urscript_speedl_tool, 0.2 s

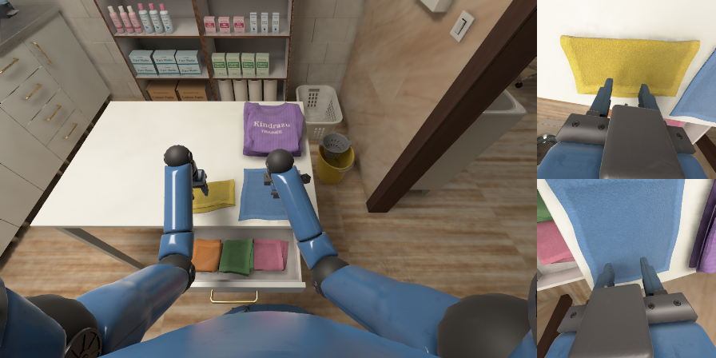R 30 701 448, 0 97 23, -4 -23 97, 48. L -266 729 451, -1 100 9, 100 0 4, 47. Base. Head 0 55. Camera 1598, 0 82 57, 100 0 0

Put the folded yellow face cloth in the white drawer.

speedl(in_tool([-0.093, 0.039, 0.027, 0.20, -0.01, 0.07]), a=5) # right
rq_move(124) # right
speedl(in_tool([0.032, 0.017, 0.041, 0.00, -0.23, -0.31]), a=5) # left
rq_move(118) # left
set_base([0.000, 0.000, 0.00])
set_head([0.00, 0.00])
